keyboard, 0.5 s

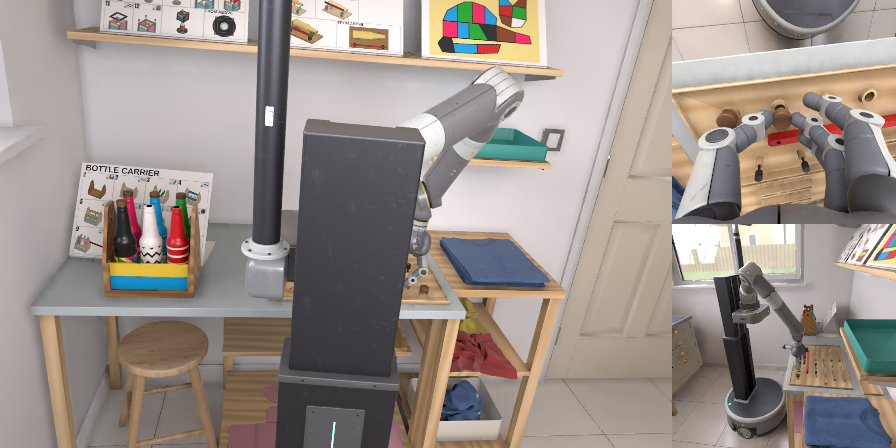R 258 756 1437, -14 99 0, -99 -14 4, 21, tips 0 -26 177, 30 33 178, 0 18 179, -30 33 178. Base. Camera 814, 3 38 92, 100 -9 0

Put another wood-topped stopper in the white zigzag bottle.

> a79 r62 s8 e10 x15
